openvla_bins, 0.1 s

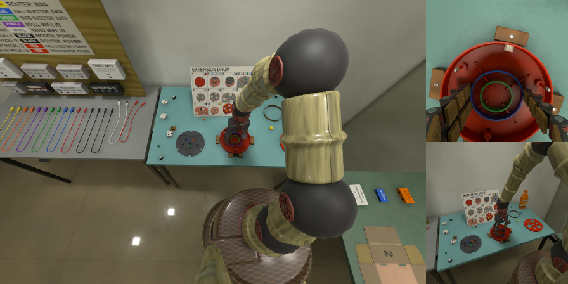R 121 -19 944, 1 44 90, 97 -22 10, 82. Base. Camera 856, 0 -45 -89

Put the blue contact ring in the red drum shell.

128 128 128 128 128 128 187 128 128 128
